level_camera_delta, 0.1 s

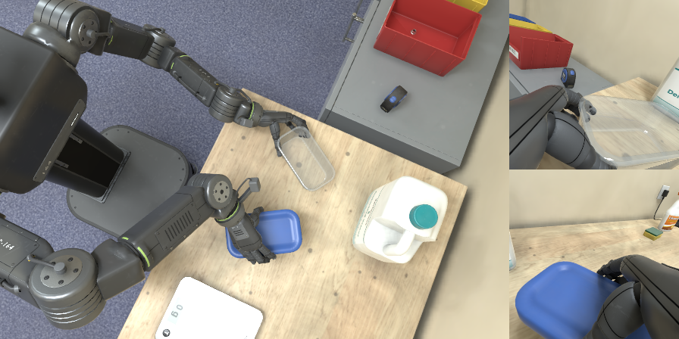R 32 930 40, 47 88 10, 23 -1 -97, 81, tips 13 -14 101, 17 94 101, 3 93 102, -10 92 101, -24 95 80. L 107 1011 273, 50 50 -71, -82 0 -57, 73, tips 13 7 104, 18 -80 105, 4 -78 106, -10 -72 102, -22 -72 93. Camera 1042, 1 98 20, 100 -1 0

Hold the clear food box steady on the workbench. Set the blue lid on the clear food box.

R502492515504465496499t499513503i500491503m500498500r500497501l500500500 L495500483499534500485t500482503i499515501m500506500r500500500l499498499
